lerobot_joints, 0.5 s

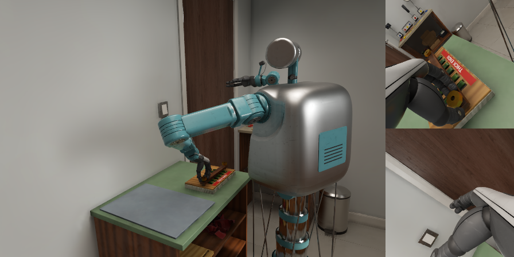R joints 50 0 -17 135 21 -95 111, 463 -28 507, 37 93 -3, 90 -37 -23, 96, tips 15 -12 123, 21 106 124, 4 106 125. L joints 53 81 -83 122 92 -35 -42, 315 274 72, 0 1 -100, -35 94 1, 33, tips 15 -23 124, 24 -70 125, 6 -71 126. Torso joints 417. Base. Camera -719 957 615, 83 -51 -23, -53 -85 -4
{"right_j1.pos": 50.0, "right_j2.pos": 0.3, "right_j3.pos": -17.1, "right_j4.pos": 134.8, "right_j5.pos": 21.5, "right_j6.pos": -95.2, "right_j7.pos": 111.4, "right_grip.pos": 100, "right_thumb_x.pos": 15.0, "right_thumb_y.pos": -12.0, "right_thumb_z.pos": 123.1, "right_index_x.pos": 21.2, "right_index_y.pos": 105.6, "right_index_z.pos": 124.3, "right_middle_x.pos": 4.0, "right_middle_y.pos": 106.3, "right_middle_z.pos": 125.3, "left_j1.pos": 53.4, "left_j2.pos": 81.1, "left_j3.pos": -83.3, "left_j4.pos": 121.6, "left_j5.pos": 92.0, "left_j6.pos": -34.9, "left_j7.pos": -41.6, "left_grip.pos": 34, "left_thumb_x.pos": 15.2, "left_thumb_y.pos": -22.8, "left_thumb_z.pos": 124.3, "left_index_x.pos": 24.1, "left_index_y.pos": -70.3, "left_index_z.pos": 125.4, "left_middle_x.pos": 6.4, "left_middle_y.pos": -70.6, "left_middle_z.pos": 125.5, "t1.pos": 417.0, "forward.pos": 0.0, "left.pos": 0.0, "turn_left.pos": 0.0}

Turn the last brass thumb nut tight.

{"right_j1.pos": 50.1, "right_j2.pos": 0.3, "right_j3.pos": -17.1, "right_j4.pos": 134.8, "right_j5.pos": 21.4, "right_j6.pos": -95.3, "right_j7.pos": 111.4, "right_grip.pos": 100, "right_thumb_x.pos": 15.0, "right_thumb_y.pos": -12.0, "right_thumb_z.pos": 123.1, "right_index_x.pos": 21.2, "right_index_y.pos": 105.6, "right_index_z.pos": 124.3, "right_middle_x.pos": 4.0, "right_middle_y.pos": 106.3, "right_middle_z.pos": 125.3, "left_j1.pos": 44.5, "left_j2.pos": 84.3, "left_j3.pos": -81.4, "left_j4.pos": 133.6, "left_j5.pos": 34.5, "left_j6.pos": -32.8, "left_j7.pos": 36.2, "left_grip.pos": 34, "left_thumb_x.pos": 14.6, "left_thumb_y.pos": -23.0, "left_thumb_z.pos": 124.3, "left_index_x.pos": 24.1, "left_index_y.pos": -70.1, "left_index_z.pos": 125.4, "left_middle_x.pos": 6.4, "left_middle_y.pos": -70.6, "left_middle_z.pos": 125.5, "t1.pos": 416.9, "forward.pos": -0.2, "left.pos": -0.1, "turn_left.pos": 0.0}
